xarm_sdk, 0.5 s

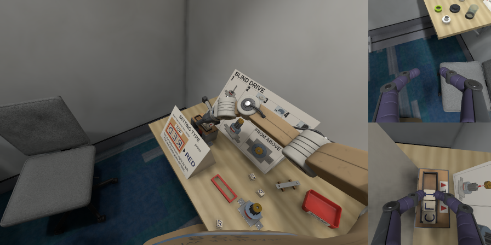R 567 -243 110, 55 9 -83, 26 -96 7, 16, tips 0 -17 145, 0 16 146. L 389 744 246, -1 61 -79, 100 1 -1, 37, tips 0 27 146, 0 -27 146. Base. Head -15 49. Camera 92 -18 695, 63 -17 -76, -26 -97 0
right.set_servo_cartesian([566.6, -243.4, 110.4, 175.5, -33.5, 17.8])
right.set_gripper_position(111)
right.move_thumb(0.0, -17.1, 145.2)
right.move_index(0.0, 16.0, 145.6)
left.set_servo_cartesian([388.9, 744.3, 245.8, -179.4, -37.8, 90.0])
left.set_gripper_position(249)
left.move_thumb(0.0, 26.9, 145.6)
left.move_index(0.0, -26.6, 146.2)
base.move(0.0, 0.0, 0.0)
head.move(-15.0, 49.1)

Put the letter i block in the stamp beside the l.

right.set_servo_cartesian([566.2, -245.7, 106.3, 180.6, -33.9, 15.0])
right.set_gripper_position(12)
right.move_thumb(0.0, -6.1, 140.9)
right.move_index(0.0, -1.6, 138.7)
left.set_servo_cartesian([389.0, 744.0, 245.9, -179.4, -37.8, 90.0])
left.set_gripper_position(247)
left.move_thumb(0.0, 26.3, 145.6)
left.move_index(0.0, -26.5, 146.2)
